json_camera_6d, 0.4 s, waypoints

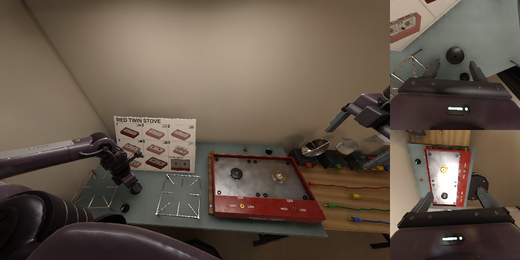R 411 38 353, 0 71 70, 8 70 -71, 110. L -301 258 636, 0 71 70, 76 46 -47, 72. Base. Camera 693, 0 -71 -70
{"right": {"position": [0.411, 0.038, 0.353], "rotation": [0.997, -0.054, 0.058, 0.079, 0.701, -0.709], "gripper": 0.110}, "left": {"position": [-0.301, 0.258, 0.636], "rotation": [0.655, -0.532, 0.537, 0.756, 0.460, -0.466], "gripper": 0.072}, "base": [0.000, 0.000, 0.000]}

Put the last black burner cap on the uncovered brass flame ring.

{"right": {"position": [0.411, 0.038, 0.353], "rotation": [0.997, -0.053, 0.060, 0.079, 0.702, -0.708], "gripper": 0.110}, "left": {"position": [-0.300, 0.293, 0.671], "rotation": [0.655, -0.532, 0.537, 0.756, 0.461, -0.465], "gripper": 0.072}, "base": [0.000, 0.000, 0.000]}
